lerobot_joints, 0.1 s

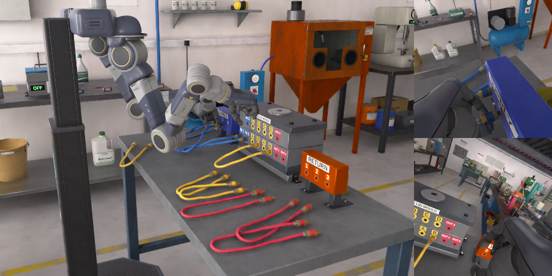R joints 40 29 29 111 44 -107 -31, 397 -449 1106, 37 20 -91, 92 -16 35, 20, tips 15 23 124, 16 71 126, 6 44 74, -10 40 66, -21 39 59. L joints -38 33 7 67 -49 -100 127, 545 84 932, 47 3 -88, 6 -100 0, 4, tips 16 -33 125, 16 -59 125, 7 -45 63, -10 -43 56, -22 -42 51. Torso joints 679. Base. Camera -231 -1541 1445, 39 87 -31, 91 -41 0
{"right_j1.pos": 40.1, "right_j2.pos": 28.6, "right_j3.pos": 29.5, "right_j4.pos": 110.7, "right_j5.pos": 44.1, "right_j6.pos": -107.3, "right_j7.pos": -31.5, "right_grip.pos": 21, "right_thumb_x.pos": 15.2, "right_thumb_y.pos": 22.7, "right_thumb_z.pos": 124.4, "right_index_x.pos": 15.6, "right_index_y.pos": 71.5, "right_index_z.pos": 125.5, "right_middle_x.pos": 6.0, "right_middle_y.pos": 43.6, "right_middle_z.pos": 74.0, "right_ring_x.pos": -9.8, "right_ring_y.pos": 40.0, "right_ring_z.pos": 66.0, "right_little_x.pos": -21.5, "right_little_y.pos": 39.4, "right_little_z.pos": 59.3, "left_j1.pos": -38.2, "left_j2.pos": 32.7, "left_j3.pos": 6.7, "left_j4.pos": 67.5, "left_j5.pos": -49.4, "left_j6.pos": -99.5, "left_j7.pos": 126.6, "left_grip.pos": 4, "left_thumb_x.pos": 16.0, "left_thumb_y.pos": -33.3, "left_thumb_z.pos": 124.7, "left_index_x.pos": 15.8, "left_index_y.pos": -59.4, "left_index_z.pos": 125.4, "left_middle_x.pos": 6.7, "left_middle_y.pos": -45.1, "left_middle_z.pos": 62.8, "left_ring_x.pos": -10.1, "left_ring_y.pos": -42.8, "left_ring_z.pos": 55.8, "left_little_x.pos": -21.9, "left_little_y.pos": -41.5, "left_little_z.pos": 50.9, "t1.pos": 679.3, "forward.pos": 0.0, "left.pos": 0.0, "turn_left.pos": 0.0}

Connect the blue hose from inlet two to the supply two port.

{"right_j1.pos": 39.9, "right_j2.pos": 28.6, "right_j3.pos": 29.3, "right_j4.pos": 110.4, "right_j5.pos": 43.9, "right_j6.pos": -107.1, "right_j7.pos": -31.5, "right_grip.pos": 20, "right_thumb_x.pos": 15.3, "right_thumb_y.pos": 23.6, "right_thumb_z.pos": 123.7, "right_index_x.pos": 15.5, "right_index_y.pos": 71.7, "right_index_z.pos": 124.7, "right_middle_x.pos": 5.9, "right_middle_y.pos": 43.8, "right_middle_z.pos": 74.2, "right_ring_x.pos": -9.8, "right_ring_y.pos": 40.0, "right_ring_z.pos": 66.1, "right_little_x.pos": -20.9, "right_little_y.pos": 39.4, "right_little_z.pos": 58.6, "left_j1.pos": -37.9, "left_j2.pos": 35.7, "left_j3.pos": 7.2, "left_j4.pos": 63.0, "left_j5.pos": -49.9, "left_j6.pos": -99.6, "left_j7.pos": 129.5, "left_grip.pos": 0, "left_thumb_x.pos": 20.0, "left_thumb_y.pos": -69.3, "left_thumb_z.pos": 107.7, "left_index_x.pos": 23.8, "left_index_y.pos": -23.4, "left_index_z.pos": 105.4, "left_middle_x.pos": 6.7, "left_middle_y.pos": -45.1, "left_middle_z.pos": 62.8, "left_ring_x.pos": -10.5, "left_ring_y.pos": -42.4, "left_ring_z.pos": 56.3, "left_little_x.pos": -21.1, "left_little_y.pos": -40.7, "left_little_z.pos": 51.6, "t1.pos": 679.3, "forward.pos": -0.1, "left.pos": 0.0, "turn_left.pos": 0.0}
